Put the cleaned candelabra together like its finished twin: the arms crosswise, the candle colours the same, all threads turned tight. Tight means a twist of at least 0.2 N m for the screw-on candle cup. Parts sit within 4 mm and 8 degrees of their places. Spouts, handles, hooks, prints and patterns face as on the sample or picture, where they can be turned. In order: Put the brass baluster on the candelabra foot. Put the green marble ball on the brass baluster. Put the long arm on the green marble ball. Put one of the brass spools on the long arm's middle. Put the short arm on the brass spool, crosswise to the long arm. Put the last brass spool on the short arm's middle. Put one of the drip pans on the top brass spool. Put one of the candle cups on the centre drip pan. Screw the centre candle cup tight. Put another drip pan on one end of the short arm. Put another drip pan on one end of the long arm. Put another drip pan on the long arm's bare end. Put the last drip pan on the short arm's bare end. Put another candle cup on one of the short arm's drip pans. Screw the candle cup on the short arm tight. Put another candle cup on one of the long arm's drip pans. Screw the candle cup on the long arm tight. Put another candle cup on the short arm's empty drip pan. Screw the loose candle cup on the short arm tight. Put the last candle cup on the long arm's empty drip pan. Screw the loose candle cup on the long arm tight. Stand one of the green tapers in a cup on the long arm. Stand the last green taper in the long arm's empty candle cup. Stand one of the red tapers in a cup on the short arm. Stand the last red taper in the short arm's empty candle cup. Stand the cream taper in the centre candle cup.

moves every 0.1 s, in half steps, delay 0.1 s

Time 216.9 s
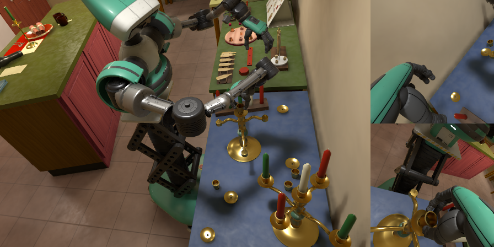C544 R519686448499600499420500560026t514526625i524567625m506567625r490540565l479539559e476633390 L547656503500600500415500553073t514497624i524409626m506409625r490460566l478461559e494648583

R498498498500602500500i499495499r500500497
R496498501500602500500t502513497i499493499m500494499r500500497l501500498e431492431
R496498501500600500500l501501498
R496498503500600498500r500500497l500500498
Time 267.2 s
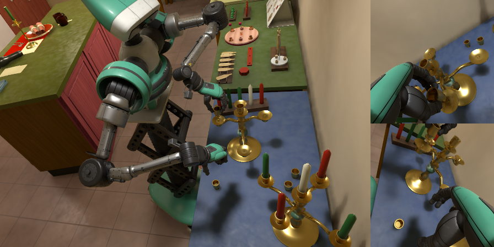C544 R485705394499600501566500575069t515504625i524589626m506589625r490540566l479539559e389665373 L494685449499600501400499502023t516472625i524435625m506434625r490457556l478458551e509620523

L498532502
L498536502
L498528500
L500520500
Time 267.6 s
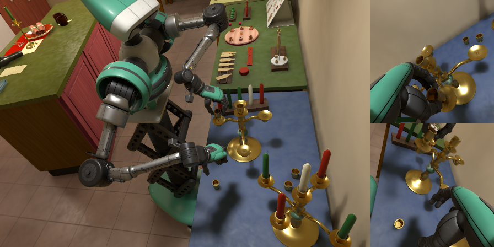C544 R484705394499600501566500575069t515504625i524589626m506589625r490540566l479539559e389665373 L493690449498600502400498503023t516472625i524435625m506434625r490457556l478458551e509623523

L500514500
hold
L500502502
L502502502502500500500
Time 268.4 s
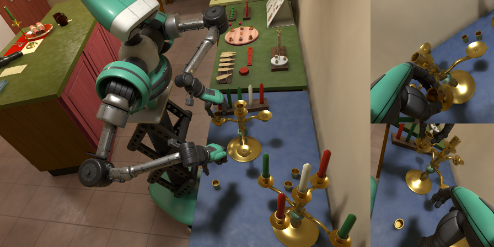C544 R484705394499600501566500575069t515504625i524589626m506589625r490540566l479539559e389665373 L493693449499600502400498504023t516473625i524435625m506434624r490457556l478458551e509624522

L502502502498564502500e506478554
L502502502498590502500
L500502502498606502500
L500502502500610502500e499484596
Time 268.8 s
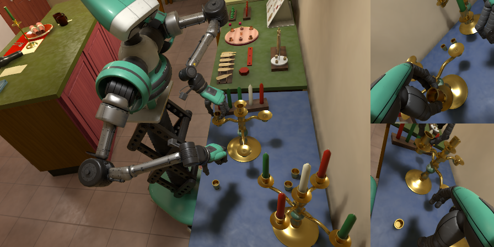C544 R484705394499600501566500575069t515504625i524589625m506589625r490540566l479539559e389665373 L493693449498600502413498549023t516473625i524435625m506434624r490457556l478458551e510621532

L500502502501612504500
Re502502500 L500502502499608504500e490478567
L500502502499596504500e489464541
L500502502498584502500
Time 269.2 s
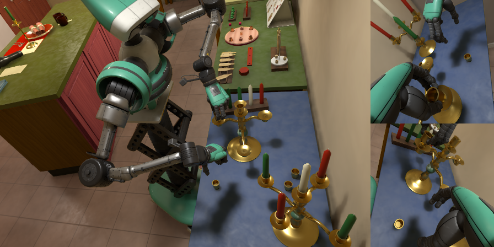C544 R485705394499600501566500575069t515504625i524589625m506589625r490540566l479539559e389665373 L493693449498600504469496595023t516473625i524435625m506434624r490457556l478458551e510617548

L502502502498576502500
L502502500496572503500e506536509
L502502500498570502500t500486496i499506499e510582512
L502502502498572502500e509608506
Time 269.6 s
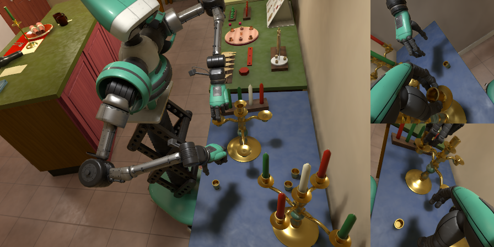C544 R484705394499600501566500575069t515504625i524589626m506589625r490540566l479539559e389666373 L493693449499600503520497598023t516473625i524435625m506434624r490457556l478458551e509615551

L502504502501586504500
L502504502501600504500
L500502500501608504500
L500504500499610504500
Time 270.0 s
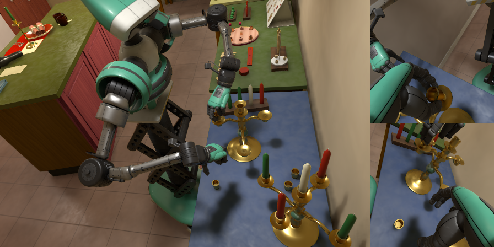C544 R484705394499600501566500575069t515504625i524589626m506589625r490540566l479539559e389665373 L494693449499600503572498569023t516471624i524434625m506433625r490457556l478458551e511633547

L500502500499612504500e496516401
L500502500501608504500
L500502500500574502500
hold
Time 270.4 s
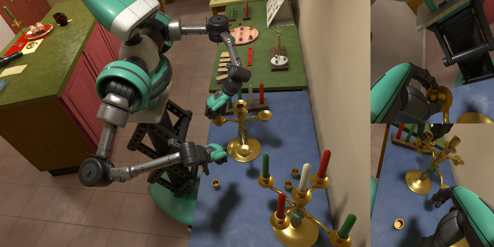C544 R485705394499600501566500575069t515504625i524589625m506589625r490540566l479539559e389665373 L494693449499600503600501503023t515472624i524434625m506434625r490457556l478458551e510637529

hold
hold
L500500500502498500500t500493498i500504499m500504499
L500498500502492500500t500499500i500501500m500501500
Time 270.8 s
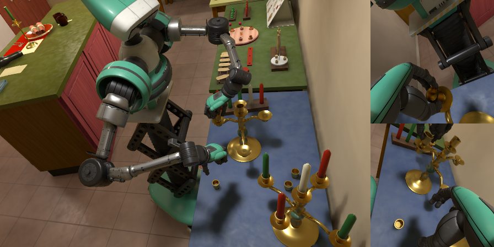C544 R484705394499600501566500575069t515504625i524589626m506589625r490540566l479539559e389665373 L494693449499600502600501497023t515472624i524434625m506434625r490457556l478458551e509638525

L500498500500484500500t501501500i500499500m500499500
L500498500500472498500t501501500i500498500m500498500
L500498502500442498500t501502500i500497500m500498500e508492555
L500500500500408498500t500502500i500497500m500497500
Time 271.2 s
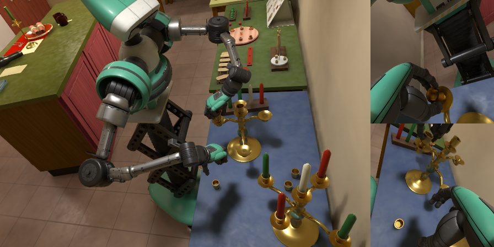C544 R485705394499600501566500575069t515504625i524589626m506589625r490540566l479539559e389665373 L493693449499600503599500512027t515474625i524433625m506432625r490457556l478458551e510638528

L500500502500388498500t500505500i500496500m500496500r500501502l500501501e504480601
L500498500500386498500t500504500m500498500r500502506l501502505
L500496500499394496500t500503500m500499500r500502504l500502504
L498498500499402496500r500503504l501501506e494448556
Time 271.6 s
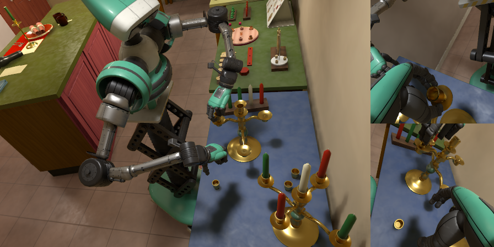C544 R485705394499600501566500575069t515504625i524589626m506589625r490540566l479539559e389665373 L494693449499600504565498576035t515478624i524429625m506428625r490459559l478460553e511634545

L498498498498408498500r500502504
L498498498498414498500l501501504
L498500500500418500500l500500502e497486509
L498500500502416498500r500500502e502518500
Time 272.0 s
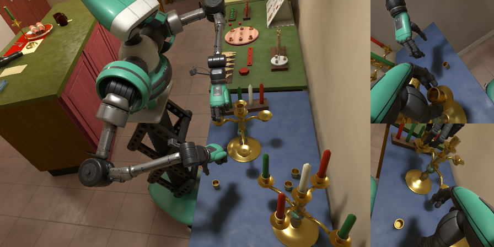C544 R484705394499600501566500575069t515504625i524589625m506589625r490540566l479539559e389665373 L494693449499600503509497600036t515479624i524428625m506428625r490461564l479461559e510624553

L500500500500410498500l500500501
L502496498499402496500r500499501
L502498498499394496500r500499501
L502500498501386496500e509518415
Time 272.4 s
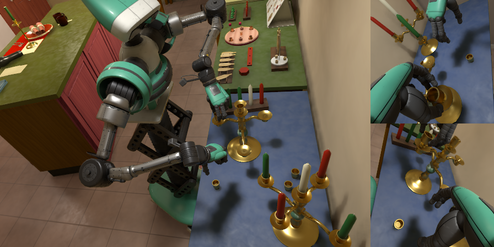C544 R485705394499600501566500575069t515504625i524589625m506589625r490540566l479539559e389666373 L493693449498600503449497586036t515479625i524428625m506428625r490460565l479461560e510627551

L502498498501384496500
L500498500501384496500e493522385
L500500500503384495500e487518386
L500500500504396497500e484488399
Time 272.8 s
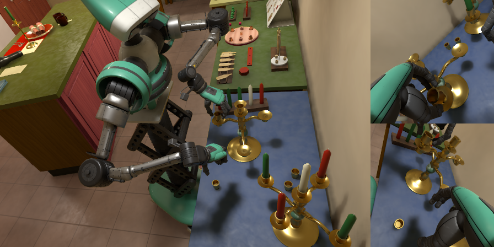C544 R484705394499600501566500575069t515504625i524589626m506589625r490540566l479539559e389665373 L493693449498600501403498524036t515479625i524428625m506428625r490460566l479461560e511632533

L498500500504436497500
hold
L500498502502496500500
hold
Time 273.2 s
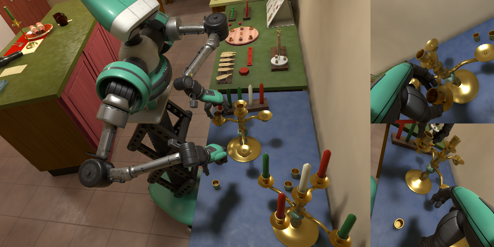C544 R484705394499600501566500575069t515504625i524589626m506589625r490540566l479539559e389665373 L493693449499600502401499486036t515479625i524428625m506428625r490460566l479461560e508630519

L500500502
hold
hold
L498502500
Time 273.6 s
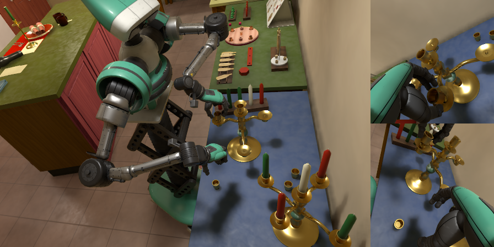C544 R485705394499600501566500575069t515504625i524589626m506589625r490540566l479539559e389665373 L494693449499600502401499486036t515479625i524428625m506428625r490460566l479461560e508630519

hold
hold
hold
L500500500500504500500t500496500i499504500m500503500e500488502
L500500500500508500500t500490500i499510500m500509500e500478502
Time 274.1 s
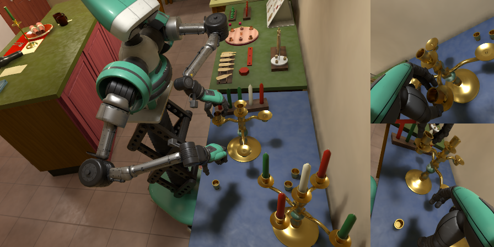C544 R485705394499600501566500575069t515504625i524589626m506589625r490540566l479539559e389665373 L493693449499600502401499486036t515479625i524428625m506428625r490460566l479461560e508631519

L500500500500516500500t500488500i500511500m500511500
L500502502500526502500t500496499i500502499m500501499l500500499
L500502500498558502500t500492497i499501498m500501498r500500498l500500498
L500502500499592504500t501486496i499504498m500503498r500500497l501500497e513468581
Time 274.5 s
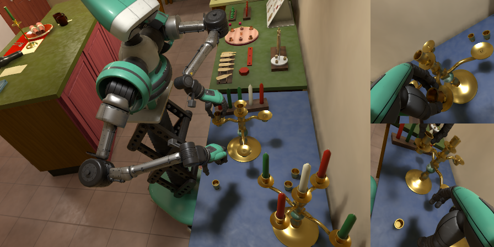C544 R484705394499600501566500575069t515504625i524589626m506589625r490540566l479539559e389665373 L493693449499600502400499496024t515474625i524435626m507434626r490460566l478461560e509627521

L500500502499612504500
L500498502498616502500t501487497i499506499m500506499r500500497l501499497
L500500502498616502500r500500497e496480602
Re500502500 L500500500499614504500i499507498l501500498
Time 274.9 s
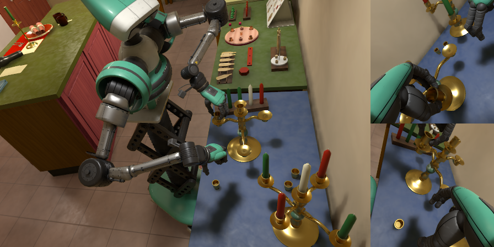C544 R484705394499600501566500575069t515504625i524589626m506589625r490540566l479539559e389665373 L493693449498600503421497561023t516472624i524434625m507433625r490460563l479461556e511622539

L500500500499602504500r500500497l500500498
L500502500499590504500l500500498
L500498502498582502500
L502500500498578502500r500499498l500499498
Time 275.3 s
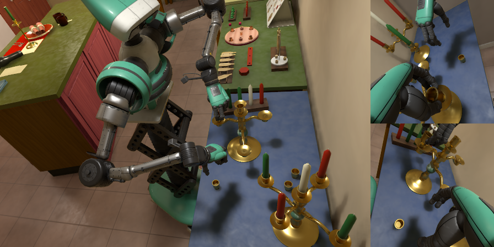C544 R485705394499600501566500575069t515504625i524589626m506589625r490540566l479539559e389666373 L493693449499600504480496598023t515472624i524435625m507434625r490460559l479460554e509618551

L502500500498576502500
L500500500498580502500e507578495
L500500500501594504500i499506499r499499499l500499499
L500502500501608504500
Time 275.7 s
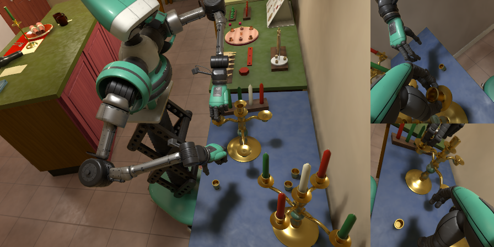C544 R484705394499600501566500575069t515504625i524589625m506589625r490540566l479539559e389665373 L493693449499600503533497594023t516472624i524435625m507434625r491459557l479459552e510624551

L500500500501616504500
L500500500499618504500r500499499
L500500500499618504500e495518395
L498500500498606502500
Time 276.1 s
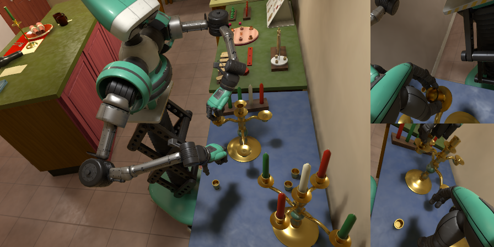C544 R485705394499600501566500575069t515504625i524589626m506589625r490540566l479539559e389665373 L493693449499600503589500545023t515472624i524435625m507434625r490458557l478458551e511637538

L498500500500566500500
L498500500502528500500
hold
hold
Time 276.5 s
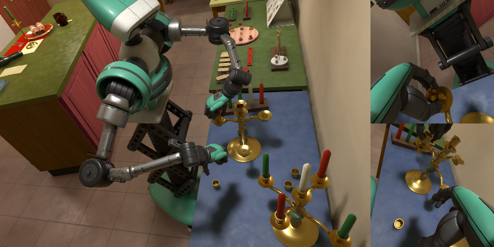C544 R485705394499600501566500575069t515504625i524589625m506589625r490540566l479539559e389665373 L493693449498600503600502497023t516473624i524435625m507434625r490458556l478458551e509638525

L500500500500498498500t501487497r500499500
L500500500500494498500t501494498i499502499m500502499
L498498500500490498500t500501500i500499500m500499500r500501500
L498498500500484498500r500501500
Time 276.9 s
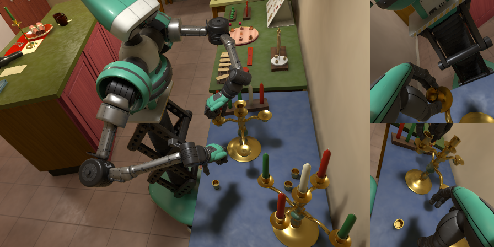C544 R485705394499600501566500575069t515504625i524589625m506589625r490540566l479539559e389665373 L493693449498600503600502498023t515473624i524435625m507434625r490457556l478458551e509638525

L500498500500474498500t500501500i500498500m500498500
L502500500502442498500t500501500i500498500m500498500e506494556
L500500500502408498500t500503500i500496500m500497500
L500500502500388498500t500504500i500495500m500496500r500501502l501502502e504480601
